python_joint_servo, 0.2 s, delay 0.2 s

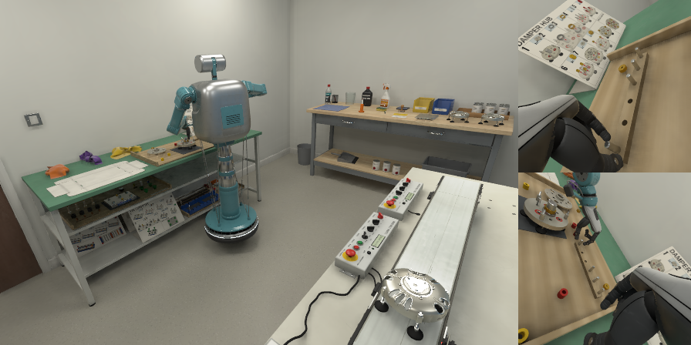R joints 66 71 -84 114 75 -39 -1, 428 -266 168, 0 0 -100, 71 71 0, 24, tips 15 19 124, 15 74 125, 7 43 74. L joints 35 13 -45 80 24 -59 12, 521 53 53, 0 0 -100, -87 50 0, 12, tips 16 -27 124, 16 -66 125, 6 -44 75. Torso joints 411. Base. Camera -1754 1025 739, 72 -56 -41, -63 -78 -4
right.servo_j([1.159, 1.245, -1.463, 1.989, 1.304, -0.679, -0.024])
right.gripper.move(0.024)
right.move_thumb(0.015, 0.019, 0.124)
right.move_index(0.015, 0.074, 0.125)
right.move_middle(0.007, 0.043, 0.074)
left.servo_j([0.612, 0.222, -0.786, 1.393, 0.411, -1.026, 0.204])
left.gripper.move(0.012)
left.move_thumb(0.016, -0.027, 0.124)
left.move_index(0.016, -0.066, 0.125)
left.move_middle(0.006, -0.044, 0.075)
torso.move(0.411)
base.move(0.000, 0.000, 0.000)

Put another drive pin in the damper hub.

left.servo_j([0.610, 0.222, -0.786, 1.394, 0.410, -1.025, 0.204])
left.gripper.move(0.005)
left.move_thumb(0.016, -0.032, 0.124)
left.move_index(0.016, -0.062, 0.125)
